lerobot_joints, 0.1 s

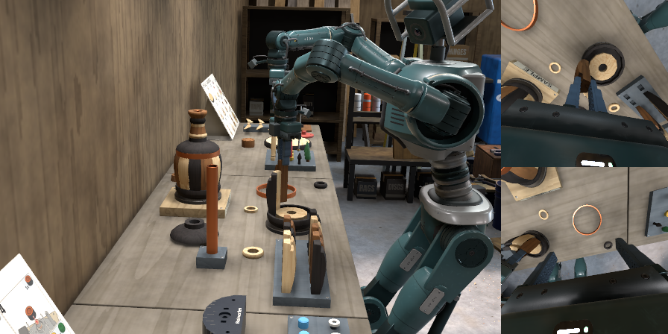R joints 130 47 -122 95 -64 88 -140, 468 -268 309, -1 0 -100, 0 -100 0, 110. L joints 113 4 -117 89 116 -67 105, 435 -28 187, 0 0 -100, -51 86 0, 16. Torso joints 414. Base. Camera 416 1632 634, 7 -96 -27, -100 -8 2
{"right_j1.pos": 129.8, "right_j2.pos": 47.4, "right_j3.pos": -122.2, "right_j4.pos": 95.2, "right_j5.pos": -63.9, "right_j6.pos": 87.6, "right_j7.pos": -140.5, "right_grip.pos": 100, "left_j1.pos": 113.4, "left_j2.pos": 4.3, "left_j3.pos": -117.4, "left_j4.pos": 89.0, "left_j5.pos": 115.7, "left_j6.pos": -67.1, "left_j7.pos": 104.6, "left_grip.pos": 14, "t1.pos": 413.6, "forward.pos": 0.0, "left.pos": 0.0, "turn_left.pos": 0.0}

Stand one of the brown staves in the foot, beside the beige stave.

{"right_j1.pos": 129.8, "right_j2.pos": 47.4, "right_j3.pos": -122.2, "right_j4.pos": 95.2, "right_j5.pos": -63.9, "right_j6.pos": 87.6, "right_j7.pos": -140.5, "right_grip.pos": 100, "left_j1.pos": 113.3, "left_j2.pos": 4.4, "left_j3.pos": -117.5, "left_j4.pos": 89.1, "left_j5.pos": 115.6, "left_j6.pos": -67.1, "left_j7.pos": 104.6, "left_grip.pos": 0, "t1.pos": 413.6, "forward.pos": -0.2, "left.pos": -0.2, "turn_left.pos": 0.0}
